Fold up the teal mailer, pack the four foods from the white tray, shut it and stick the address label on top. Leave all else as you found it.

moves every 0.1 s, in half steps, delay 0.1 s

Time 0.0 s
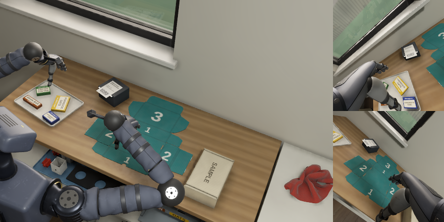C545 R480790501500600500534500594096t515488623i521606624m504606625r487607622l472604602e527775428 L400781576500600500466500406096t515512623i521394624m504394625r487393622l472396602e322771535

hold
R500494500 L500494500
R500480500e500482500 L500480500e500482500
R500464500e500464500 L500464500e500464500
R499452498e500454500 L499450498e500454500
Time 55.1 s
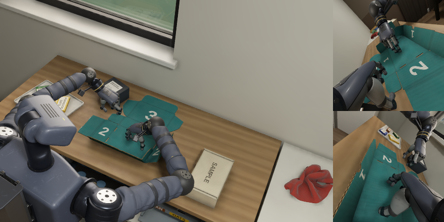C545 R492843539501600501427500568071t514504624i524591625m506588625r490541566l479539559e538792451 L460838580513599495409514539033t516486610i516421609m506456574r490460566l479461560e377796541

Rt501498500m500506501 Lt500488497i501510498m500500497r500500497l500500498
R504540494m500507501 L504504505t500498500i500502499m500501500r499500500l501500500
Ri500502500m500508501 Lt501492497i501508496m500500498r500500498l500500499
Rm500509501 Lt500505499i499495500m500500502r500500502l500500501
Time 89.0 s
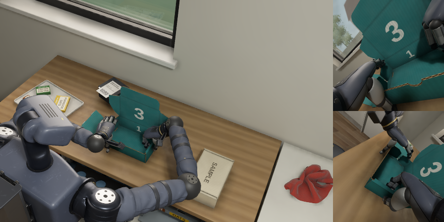C545 R510839529504600502411503545007t515534623i522556623m506556622r490544555l478542551e544788443 L464839544507591540485540410096t515529613i521378613m503378615r488376611l471381590e384805537

R511502494503504522500t504534484i499490496m499490495r500499501
R509504497503504522500t505535483i499491497m499492497
R508504499504504520500t505537482r500499499
R508506499503504516500
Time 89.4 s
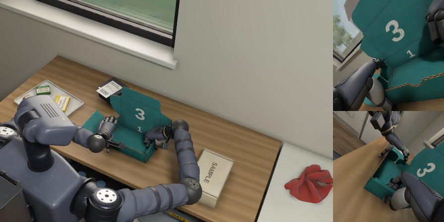C545 R511838529493600506411491544004t515533624i522552623m505553622r490545557l478542551e545791440 L464839544507592540485540410096t515529613i521378613m504378615r488376611l471381590e384805537

R506506500502504512500 Lm500513504
R506508500499504509500
Rr500499499 Lt500501499
hold
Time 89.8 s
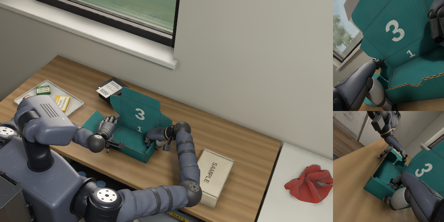C545 R511838529490599507411488544004t515533624i522552623m505553622r490545558l478542551e545792440 L464839544507592540485540410096t515530612i521378613m504377615r488376611l471381590e384805537

R504508501497504505500t505535484i500493497m500494497l500500499 Lt500501499
R503510501492504494500t504531486i500495498m500496498 Lt500501499
R501514504486504484500t503529487i500496498m501497498 Lt500502499
R499522504484504482500t503527489i499496498e495478523
R501528502486504484500t503525490m500497499r500499499
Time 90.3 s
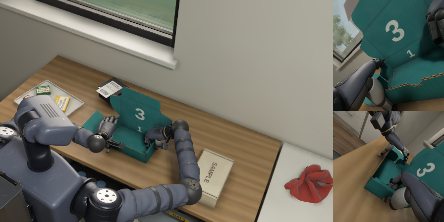C545 R511838529500600503411499545004t515534624i523553623m506554622r490544556l478541550e545788443 L464839544507592540485540410096t515532611i521378613m504377614r488376611l471381590e384805537

R503536501487502487500t503524490i499497498 Lt500498502m499513505
R503544501489502491500t502522491 Lt500497502
R504544499490502495500i499496499 L501514504494500502500
Rt502522492
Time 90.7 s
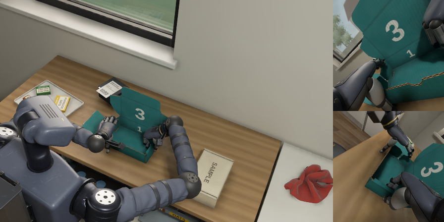C545 R511839529510599499412510546004t516535624i522554622m506554622r490543553l478541550e544786445 L464839543507592539485540410096t515530612i521378613m504378615r488376611l471381590e384805537

L502516506
Rt502521492
hold
hold
R504530499496500508500t501517494i500498499m500498499 Lm500512504
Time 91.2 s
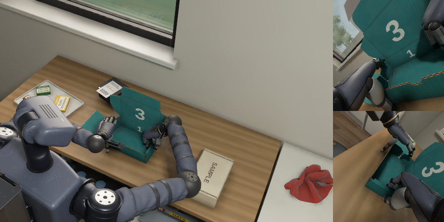C545 R511839529511599498412511546004t516535624i522554623m506554622r490543553l477541550e544786446 L464839543507591540485540410096t515529613i521378613m504378615r488376611l471381590e384805537

R504520499497500511500t501514495i501500500m500499500
R502518499497502511500t501513496i500501500m500501500
R498518501t500509497
R497518503t500504499r500500501
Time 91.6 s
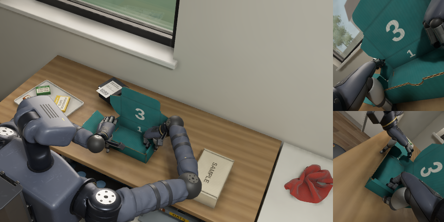C545 R511839529507600499411506546007t515534624i523555623m506556623r490543554l477542550e544787444 L464839544507591540485541410096t515529613i521378613m503378615r488376611l471381590e384805537

R495518504t500499500r500500499
Rt500499500i500502500m500502500 Lm501511503
R495514504497500503500i500501500m500501500
R496504501t501501499i500502500m500502500r500500501
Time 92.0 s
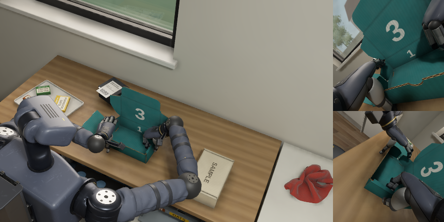C545 R510839529506600498411506546012t515529625i522556623m506557623r490543552l477541550e544787445 L464839544507591540485541410096t515529613i521378613m503378614r488376611l471381590e384805537

R498492501i501500500m500501500 Lm501510504
R501484502t501503499i500499500r500500501
R501480502t500502500i501506502m501502503r500497512l501498509
R503488501t500506499i500504501m500503502r500497512
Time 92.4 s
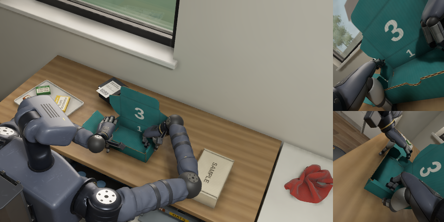C545 R510836529505600498411506546015t515529624i523559624m506559624r490542556l478540553e544786445 L464839544507591540485541410096t515529613i521378613m503378614r488376611l471381590e384805537

Rt500509498i500501500m500499500r500499507l501499504 Lm502509505
R504502501r500501498l501501498
Ri500498500m500495498 Lt501499500m503509505
R503502501i500498500r500500497l501501498
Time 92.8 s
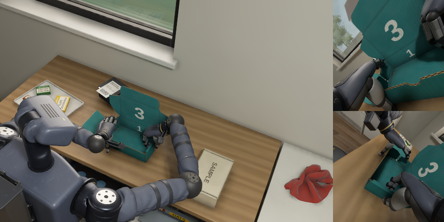C545 R511836529505600498411506546012t515533624i523560625m506560625r490541561l479540556e545786444 L464839544507591540486541410096t515529613i521378613m503377615r488376611l471381590e384805537

Rt501505499m500496498r500500497l500500498 Lt501500500
Rt501505499i500498499m500496498l500500498 Lt500502499m503510504
Rr499501498l500500498 Lt500503499
Ri500499500l500501498 Lt500502499
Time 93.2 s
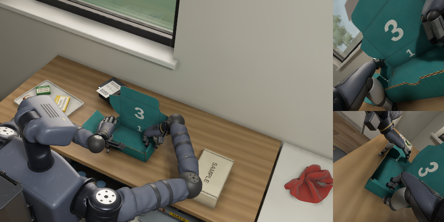C545 R511836529505600498411505546010t515534624i523559624m506559624r490541558l479541553e545786444 L464839544507591540486541410096t515530612i521378613m503377615r488376611l471381590e384805537

Lt500499501m503510504
Rr500501499
Rm499496498
Rt501508498i500497499m499494497r500501500
Rt502518494i499492497m499490495r500500501
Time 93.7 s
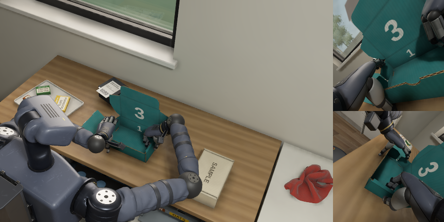C545 R511836528505600498411505546009t515534624i523558625m506558624r490542557l478541552e545786444 L464839544507591540486541410096t515529613i521378613m504377615r488376611l471381590e384805537

R499502504m500491496
R497502505t500504499i499500500m500499500r500500499 Lm503510503
R496498506t500497500i500503501m500503501r500500499
R497486503t500496500i500505501m500504501
